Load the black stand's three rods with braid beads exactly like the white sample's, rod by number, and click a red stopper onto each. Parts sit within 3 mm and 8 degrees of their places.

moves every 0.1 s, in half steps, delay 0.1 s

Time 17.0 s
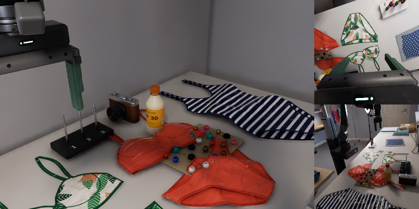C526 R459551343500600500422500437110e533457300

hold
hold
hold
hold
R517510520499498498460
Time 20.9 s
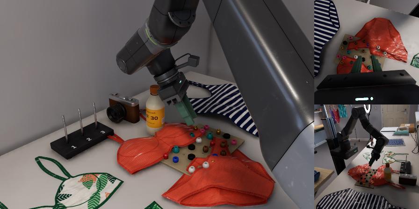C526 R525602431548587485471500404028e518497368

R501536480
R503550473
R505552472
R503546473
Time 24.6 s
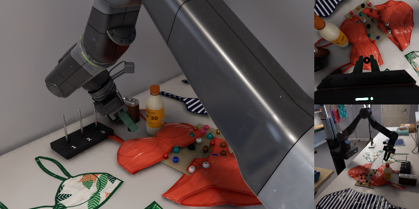C526 R482604428547586517534500406020e496501355

R416476507500464500500
R414474509500462500500
R413472507501462502500
R410472507501462502500
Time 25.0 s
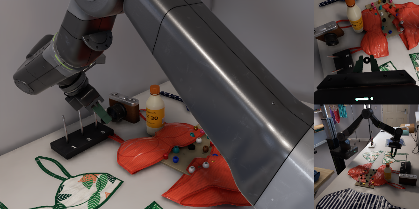C526 R463598430541586529559499419020e490503351

R406472508500462500500
R404476509500464500500
R404480509500468503500
R419488507500474503500
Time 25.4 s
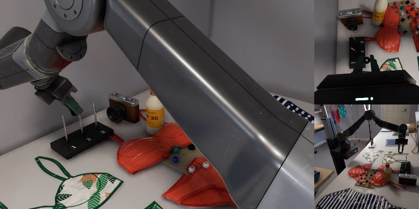C526 R442593432532586539578499438020e484507347

R436494506501482502500
R457498503500490500500
R474498501500496500500
R489498499
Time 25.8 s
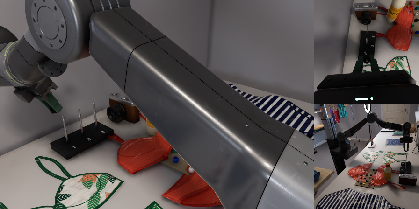C526 R429592433527587542585500448020e478515347

hold
hold
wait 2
R503498500
R505498503
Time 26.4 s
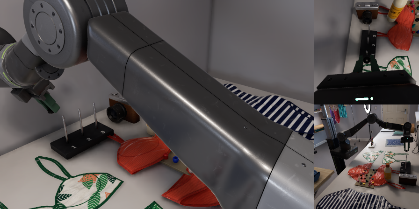C526 R428592433526587543585500448020e477517347

hold
hold
hold
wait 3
R509506511
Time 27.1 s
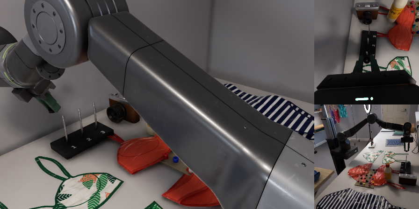C526 R429592433526587543585500448020e477517347

R516512521
R521520527
R520522525
R515518517
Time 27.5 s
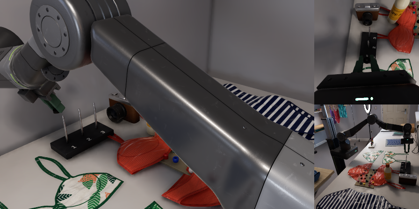C526 R431595437526587542585500448020e478519349

R508512509
R504510502
R503512500
R502518499
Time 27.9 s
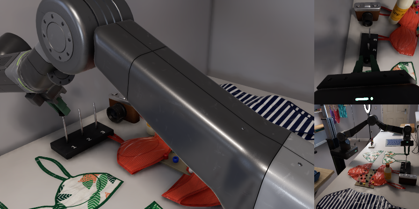C526 R433599440526587542585500447020e478521351

R502528499
R502542499
R502554499
R503566500
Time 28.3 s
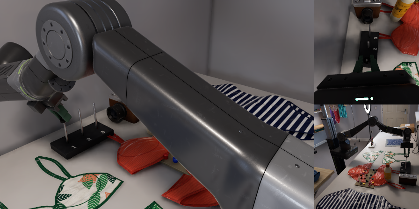C526 R433605440526587542585500447020e477524352

R503570500
R502558499
R502540499
R502522499
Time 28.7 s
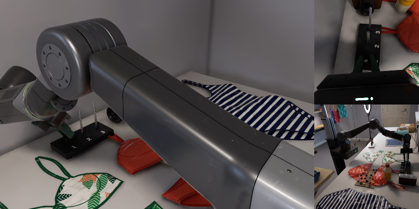C526 R433619440527587542585500447020e475532354

R502510499501500502510
R503504497500500500508
hold
hold
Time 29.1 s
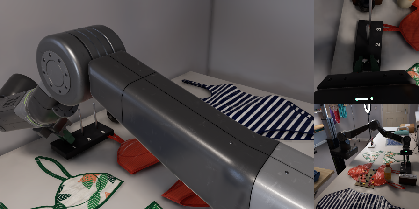C526 R433623440526586543585500448022e475534354

hold
hold
hold
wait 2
R502470499
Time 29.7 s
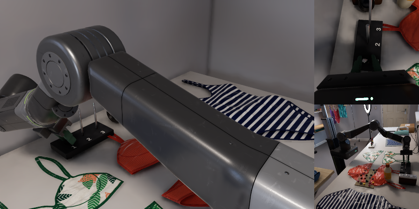C526 R433623440527587543585500448028e475534354

R502440499
R502412499
R503400500
R503396500
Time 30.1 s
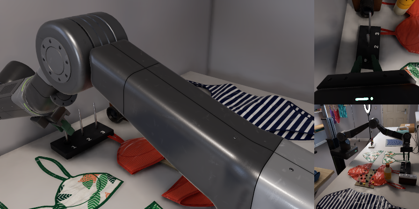C526 R433612440527587543585500448028e476527353

R509406498500502500500
R530432498500504500500
R555460497500504500497
R583490494500506500500
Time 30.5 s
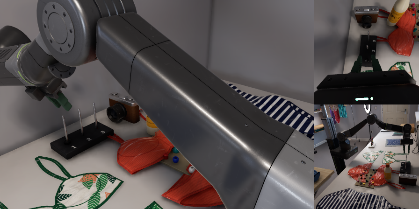C526 R435593439527587542585500447028e480516351

R601510494500506500500
R608522493500508500500
R610524492500508500500
R610524492500508500500
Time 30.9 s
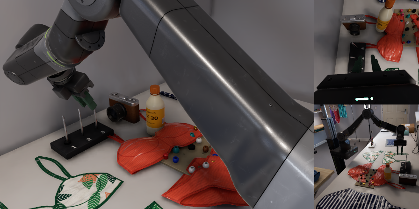C526 R455594438529587541582500443025e490502351

R610524492500508500500
R608524493500510500500
R607522491500510500500
R607522491500508500500
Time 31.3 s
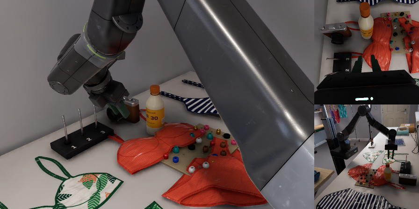C526 R478600437531587539578500438025e500494352

R608524490500508500500
R610524492499508498500
R608522493500508500500
R607524491500508500500
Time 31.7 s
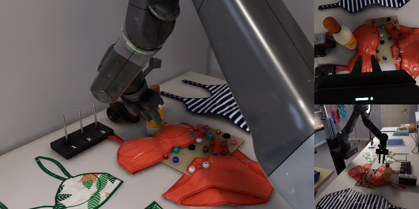C526 R501605435533587537574500433025e510489355

R607524491500508500500
R601524491500508500500
R594526492500506500500
R576530492
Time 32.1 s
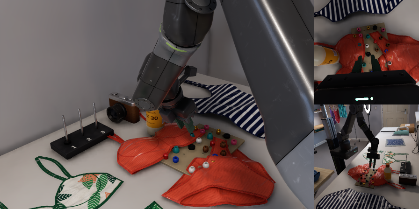C526 R524611434535587535570500429025e520487360

R556530494502502499500
R531526496502502499500
R514520498500502500500
hold
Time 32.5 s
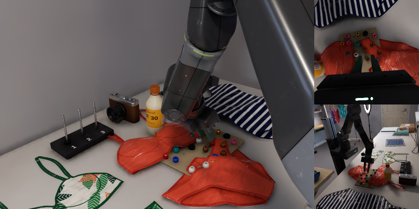C526 R536617433536587535569500428025e526489365

hold
hold
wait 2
R497498497
hold
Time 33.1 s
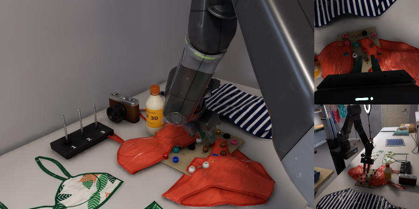C526 R537618433536587534569500427025e526490366

hold
hold
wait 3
R502518499
R503538500
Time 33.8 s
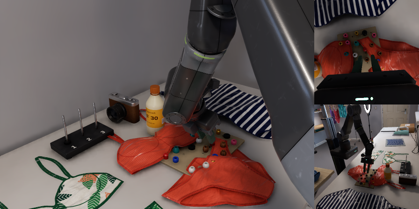C526 R537618433536587534569500427025e526490366

R501540502
R499528498
R500516497
R500508497
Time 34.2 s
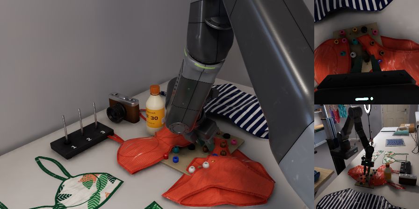C526 R537626433536587534569500427025e525496370

hold
R499500498
R499500498500500500475
hold
